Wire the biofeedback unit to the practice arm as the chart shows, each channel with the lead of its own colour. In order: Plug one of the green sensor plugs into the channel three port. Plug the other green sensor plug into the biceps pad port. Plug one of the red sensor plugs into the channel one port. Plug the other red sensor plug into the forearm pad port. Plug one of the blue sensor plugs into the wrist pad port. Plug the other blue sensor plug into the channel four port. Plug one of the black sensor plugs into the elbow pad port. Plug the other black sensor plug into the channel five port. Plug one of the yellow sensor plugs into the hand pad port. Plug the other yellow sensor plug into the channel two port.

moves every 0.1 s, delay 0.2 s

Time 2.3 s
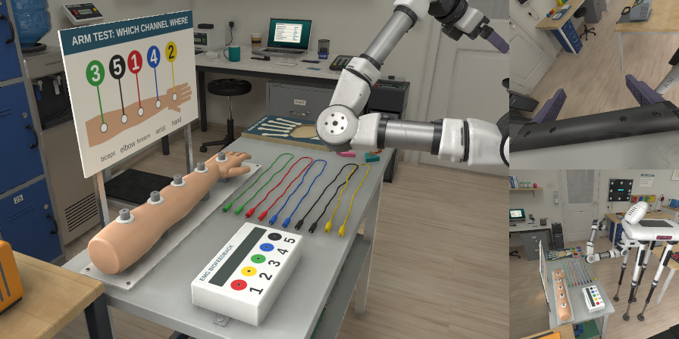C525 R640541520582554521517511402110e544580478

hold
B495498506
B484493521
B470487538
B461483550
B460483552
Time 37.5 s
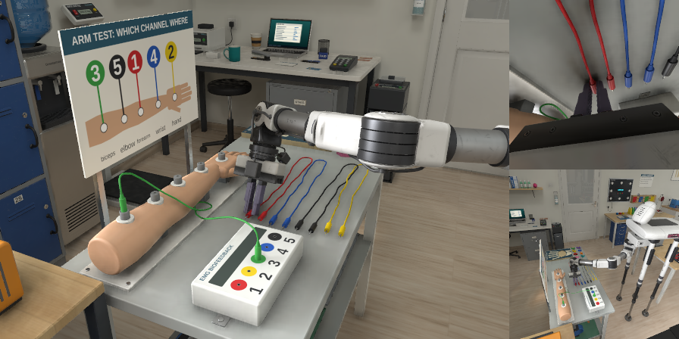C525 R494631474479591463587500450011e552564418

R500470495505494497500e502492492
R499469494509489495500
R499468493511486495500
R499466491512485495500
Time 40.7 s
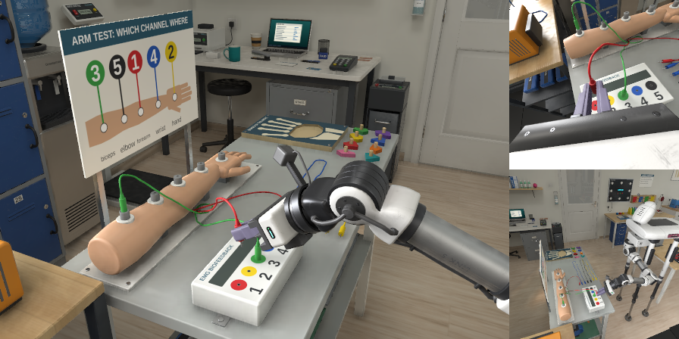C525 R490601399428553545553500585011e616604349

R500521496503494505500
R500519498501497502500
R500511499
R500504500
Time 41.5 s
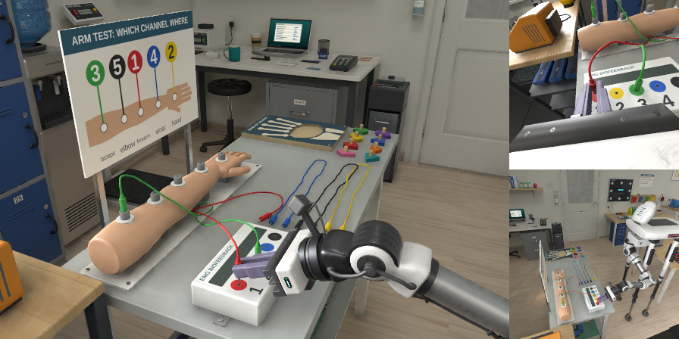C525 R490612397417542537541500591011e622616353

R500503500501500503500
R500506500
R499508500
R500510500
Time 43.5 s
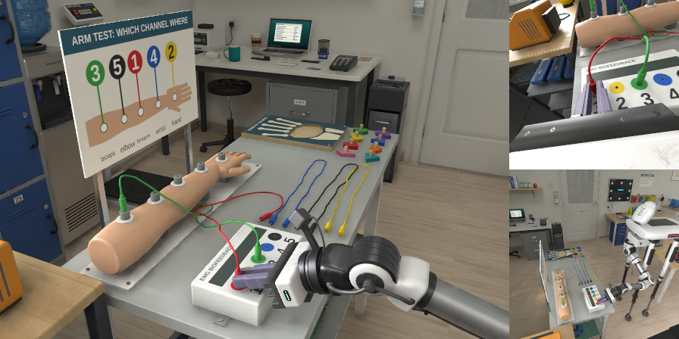C525 R490617396417540538541500591020e624619354

hold
hold
Re498511507
Re497519513
R501500501e497520514
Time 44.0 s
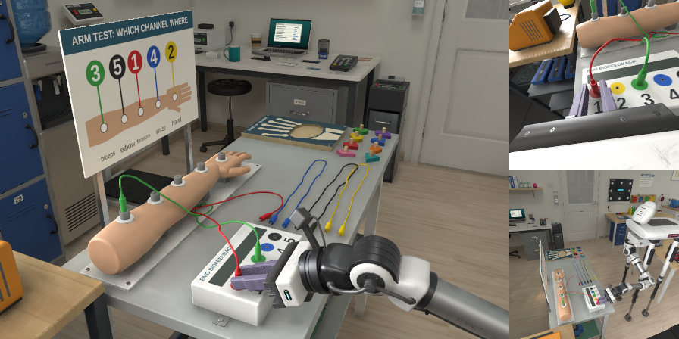C525 R490617396417540538541500591022e623621355

R509493498500501500500e504510506
R518486495499502499500
R520481496497506496500
R516480500496511492500
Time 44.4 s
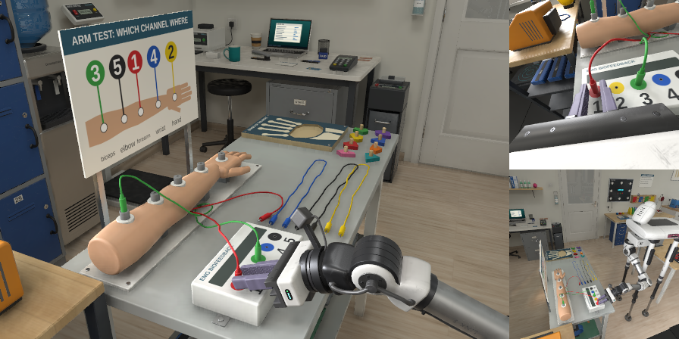C525 R492615396417540538542500591022e625625358

R512480506494515489500
R510479508493516489500
R508478511492516490500
R506479513492516490500
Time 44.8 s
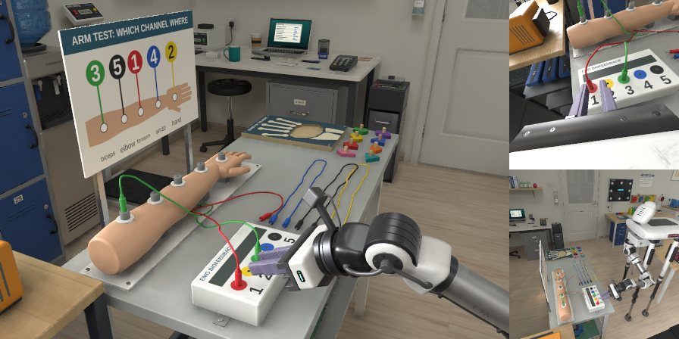C525 R499607397429553547556500583022e620611351

R504482517491516490500
R503485520491516491500
R503489522490515492500
R503491523490515492500
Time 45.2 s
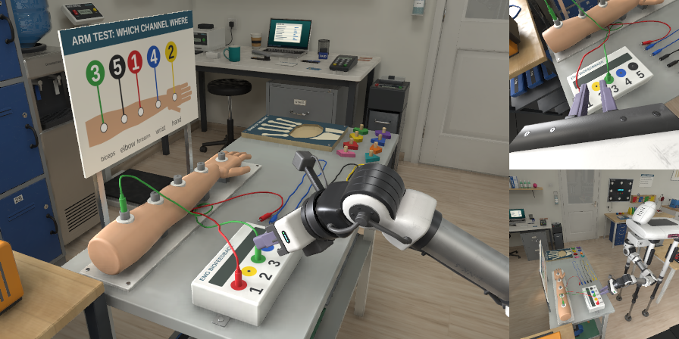C525 R501599403450568554573500568022e609596349

R503494524489515493500
R502495525489516493500
R502497525489516494500
R501498525488516495500
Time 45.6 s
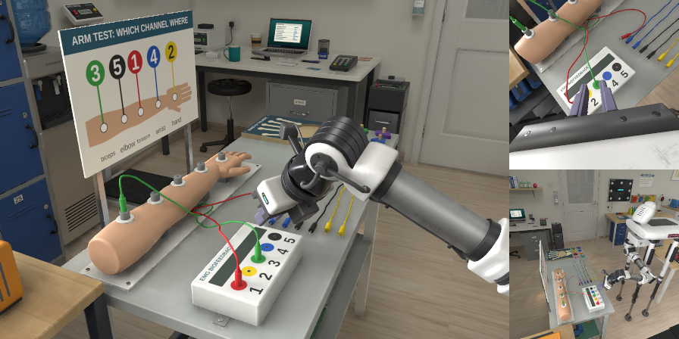C525 R502595412469580552586500551022e596584352

R501500525488515495500
R501500525488515496500
R501501525488515497500
R501501525487516498500
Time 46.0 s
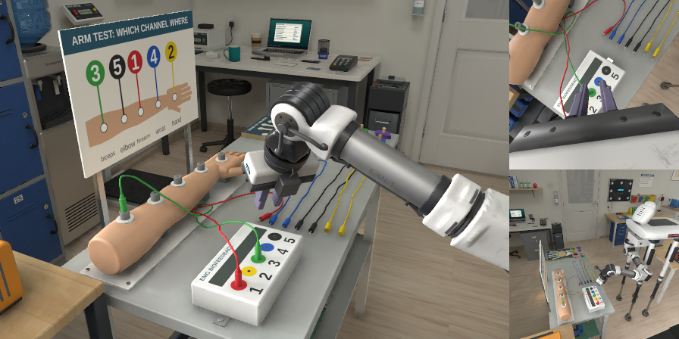C525 R503594423487590542595500530022e585574360

R500502525487516498500
R500502525487515499500
R501503526487515500500
R501503525487515500500
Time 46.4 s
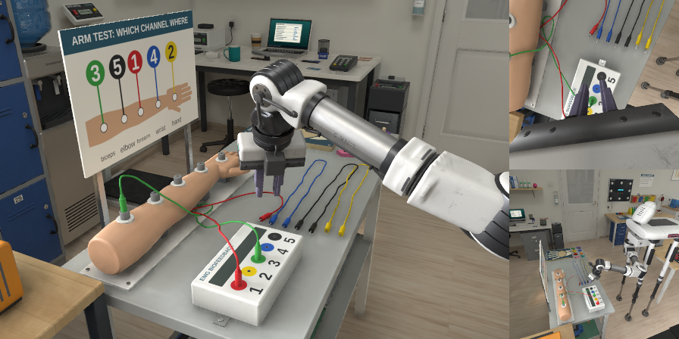C525 R503595433498596527600500508022e575566370

R501504525487516501500
R501504525487516502500e486476526
R502505525487515503500e489474525
R502505524488515503500
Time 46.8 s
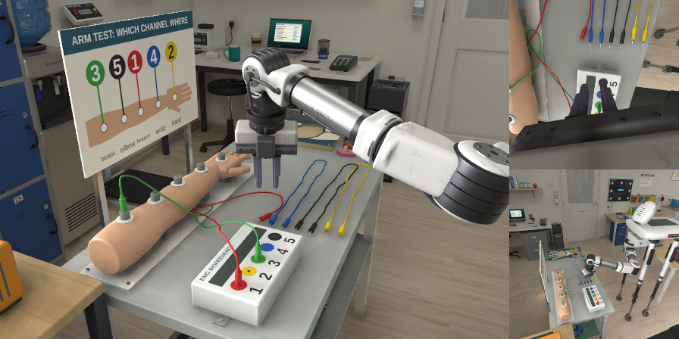C525 R503596444501600508599500486022e567559381

R502507525488516503500
R501508524488516504500
R502508524488515506500
R503509523489515506500
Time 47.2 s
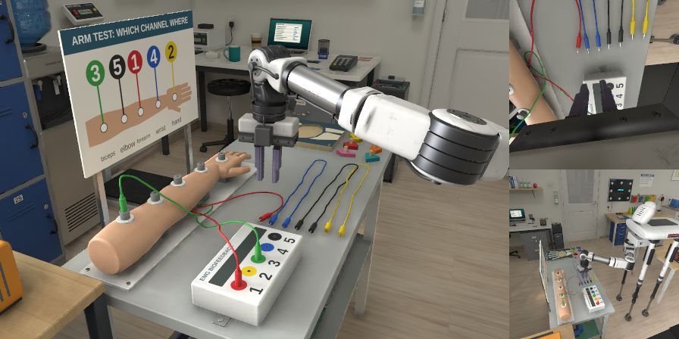C525 R504599454497599490593500464022e562553391

R503510523489515507500
R502510523490515507500
R503510521491514507500
R503510518492513506500
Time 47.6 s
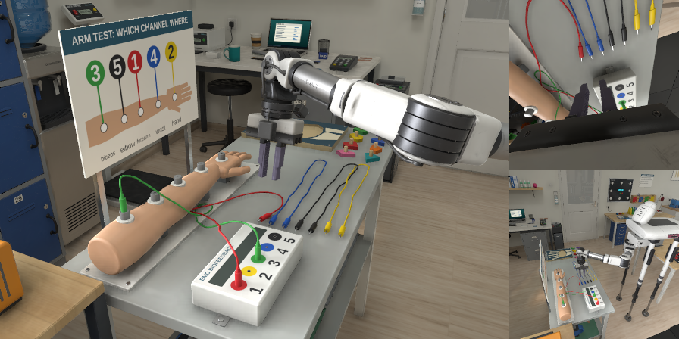C525 R505603463484596476583500445022e559551400

R503510516494510505500
R503510514496506503500
R502506509
R500503503500501501500
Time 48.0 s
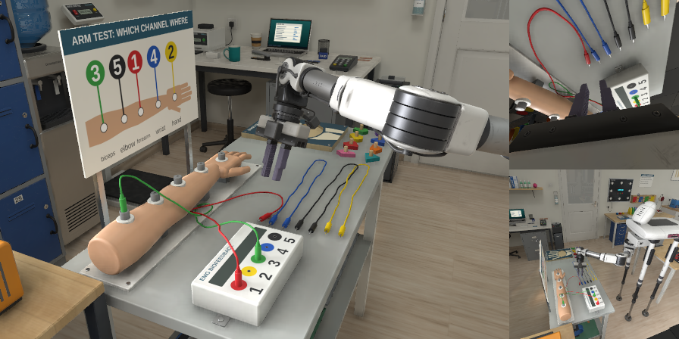C525 R506607471472591470573500432022e558550406

R500500500
hold
R500501500
R497511499500499500500
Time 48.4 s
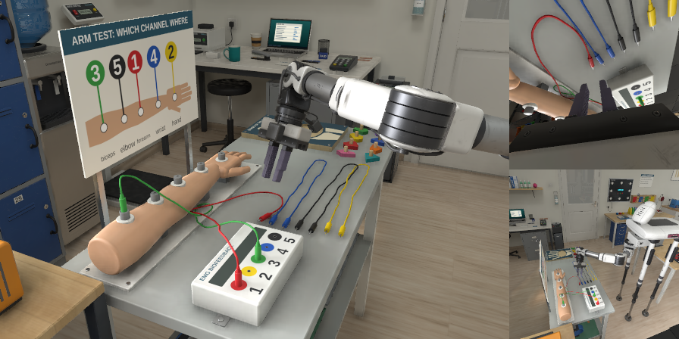C525 R506608472471591470572500431022e557551406

R495524498
R494533498
R495535497500499500500
R496531497
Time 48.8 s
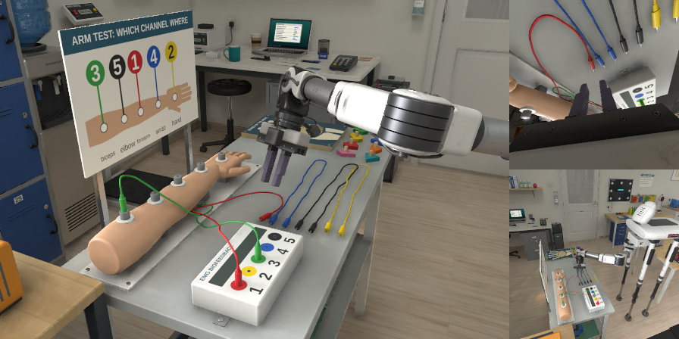C525 R505614472471591469573500432022e556555406

R496527497
R497520497
R498514498
R496508501
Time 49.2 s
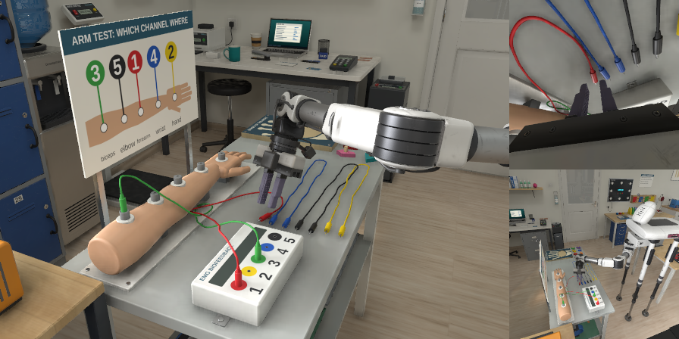C525 R503627470471591469573500432022e555560406

R494504505
R496505504
R499508502
R500509501
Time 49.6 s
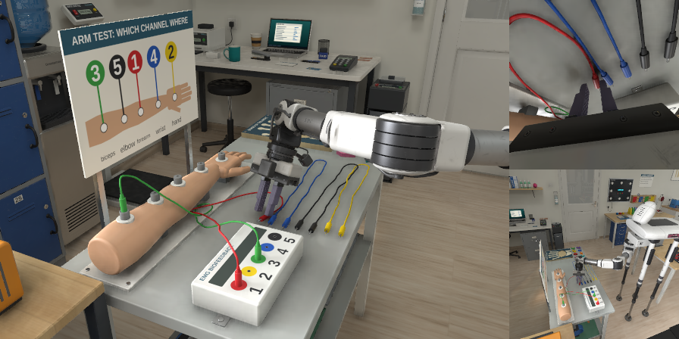C525 R501629471471591469573500432022e555561408

hold
R499500500500500500500
hold
hold
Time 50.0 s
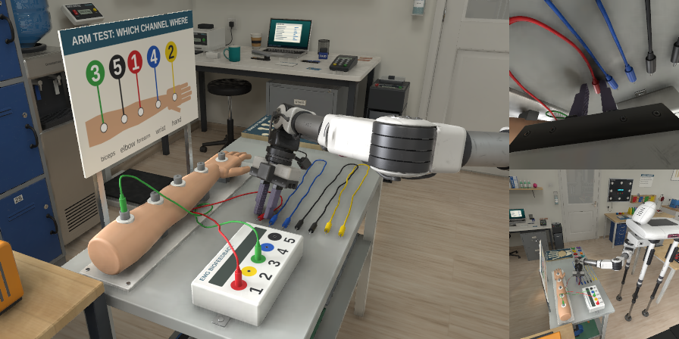C525 R501631472471591469573500432022e554562408

hold
hold
hold
hold
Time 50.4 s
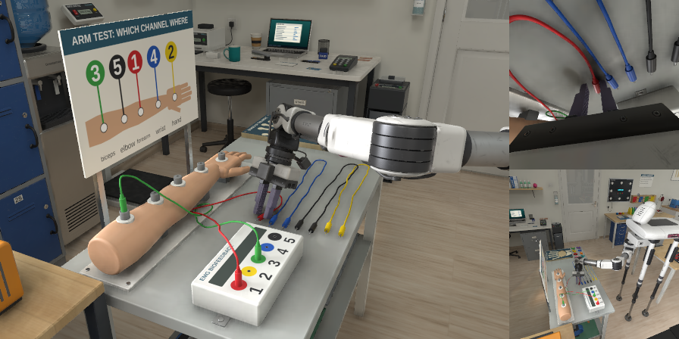C525 R501631471471591469573500432022e554562408

R500500500500500500479
hold
hold
hold
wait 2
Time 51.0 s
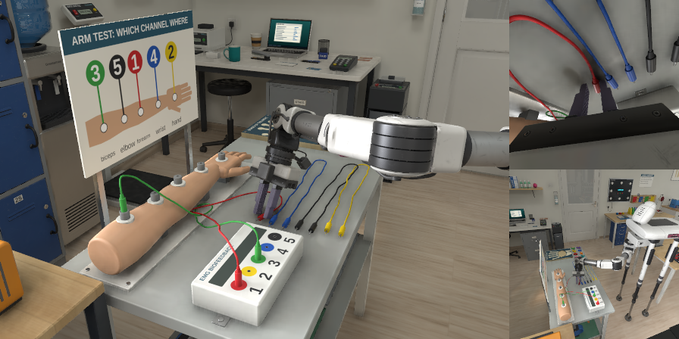C525 R501631471471591469573500432012e554562408

R500494500
R499483500500499500500e501495499
R498476500502496498500
R498477500505492495500
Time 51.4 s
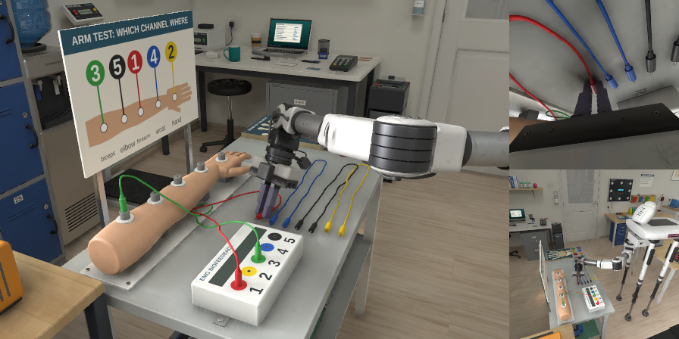C525 R501630472471591469573500432011e555561408

R498480500508488494500
R498480499509486493500
R498479499510485493500
R497478500511485494500
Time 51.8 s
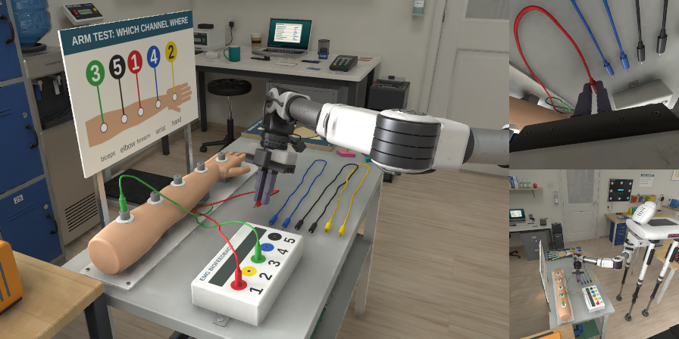C525 R500621472481595474582500442011e555560407

R496478500511485494500
R496478500511485495500
R496479500512485495500
R495479500512485496500
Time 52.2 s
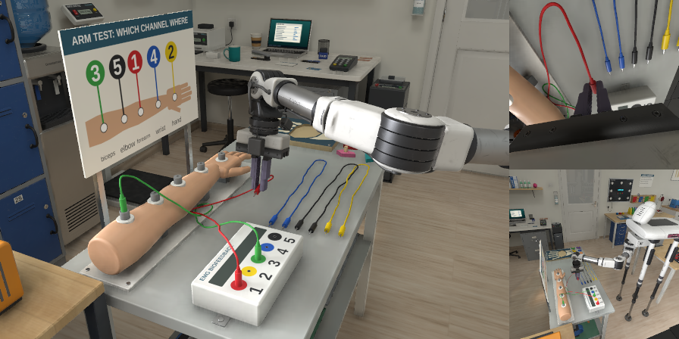C525 R499611471494599486592500461011e556559406

R494479500512485497500
R494479500512485498500
R493480500512485498500
R492480500512486498500
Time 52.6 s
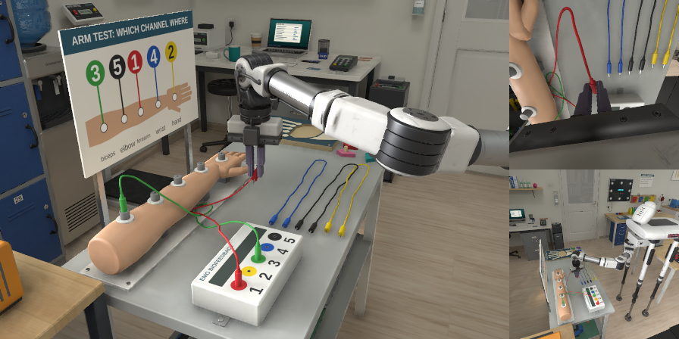C525 R497603471500600503598500482011e557559402

R491481500512486499500
R490481500513485500500
R489481500513484501500
R487482501512485502500
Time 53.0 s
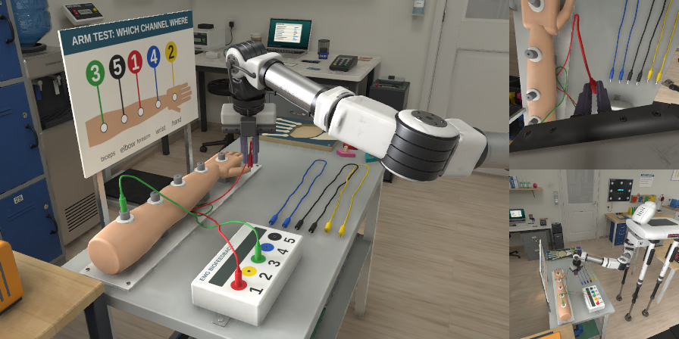C525 R494594471500598520600500502011e558559398

R486484500512485503500
R484486500512485503500
R482487500512485503500
R480490501512485504500
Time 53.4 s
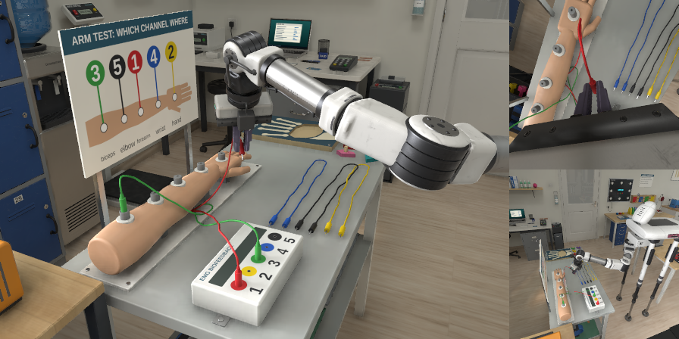C525 R488587472491593537597500524011e560561393

R479493500512485505500
R479495500511485506500
R478498500511485506500
R478500500511485506500
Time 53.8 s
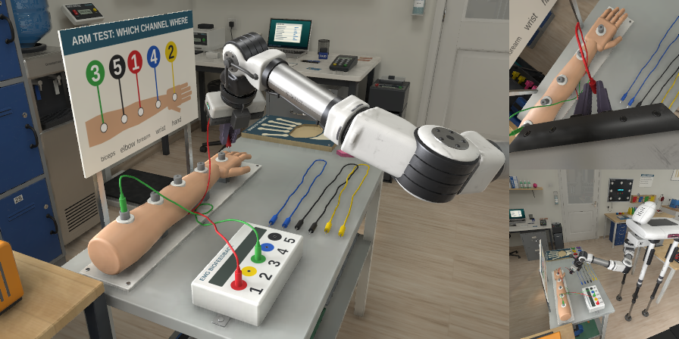C525 R480583472476584548590500544011e562564389

R477502500510485507500
R477503500510485508500
R478504500509485509500
R479505500509485509500e503514493
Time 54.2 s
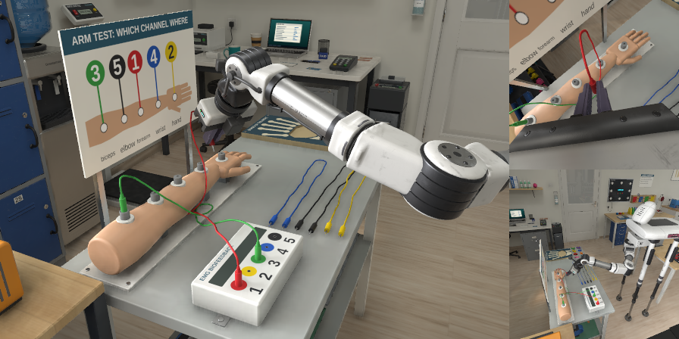C525 R471583472458573553578500562011e563568385

R479507500508485509500e502516495
R479509499508484510500e501514496
R480513499507484510500
R483513500507485510500
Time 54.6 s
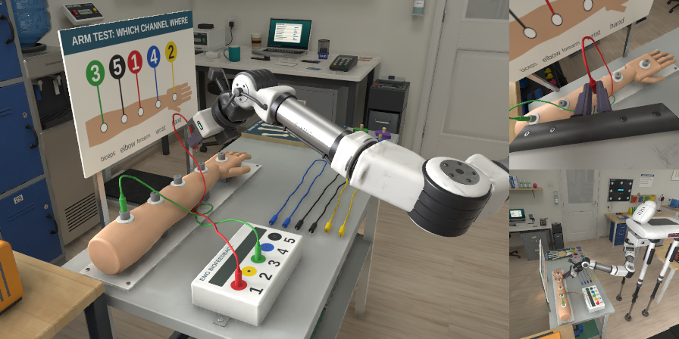C525 R462586472438560550563500577011e564574383

R487513500506487509500
R490514500505489509500
R493514500503492506500
R495515501502495503500
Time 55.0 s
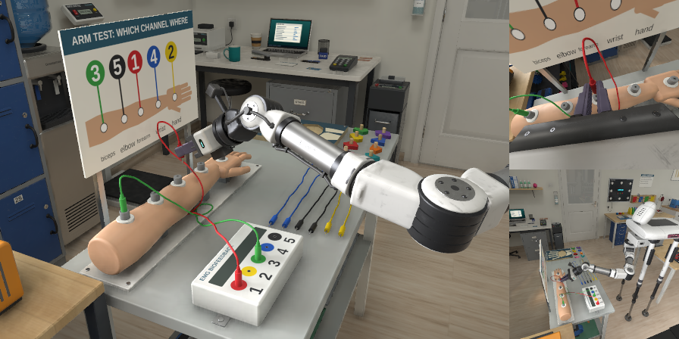C525 R455591471422546541547500588011e564581383

R497512500
R498508499
hold
hold
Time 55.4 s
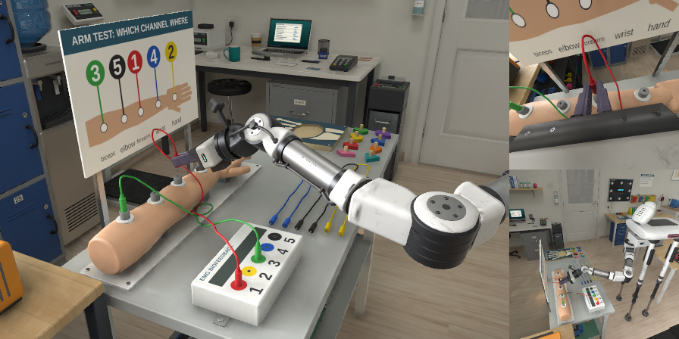C525 R454597472417541538541500591011e564587385

hold
R501500500500500502500
R501501500501500503500
R500505500
R500507500
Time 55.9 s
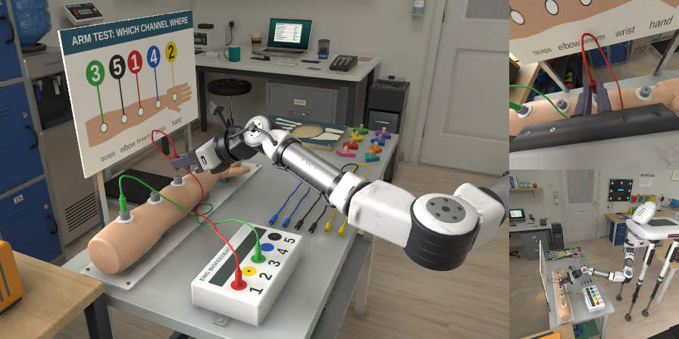C525 R454597472417540538541500591011e565588384

R500510501
R500512501
R500517500
R500521500
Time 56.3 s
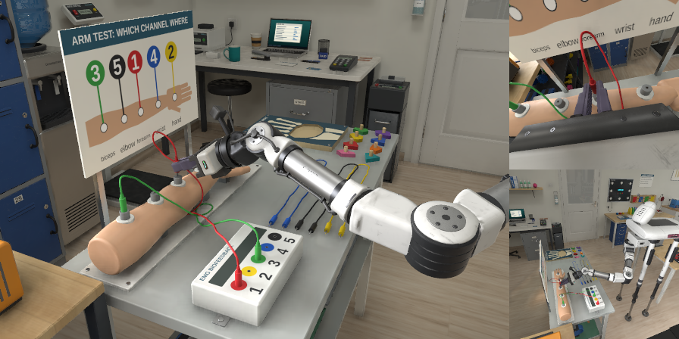C525 R454599472416538538541500591011e565591384

R500521500
hold
R500509500e498492500
R500502500
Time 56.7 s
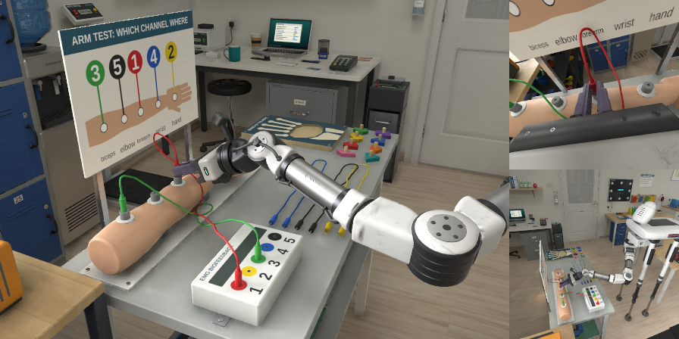C525 R454602472415536539542500591011e566595384

R500499500
R500497500
hold
hold
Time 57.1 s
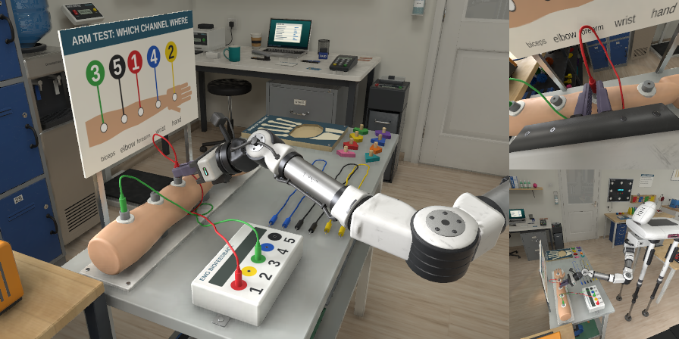C525 R454602472416539538541500591011e565591384

R500496500500500501511
hold
hold
hold
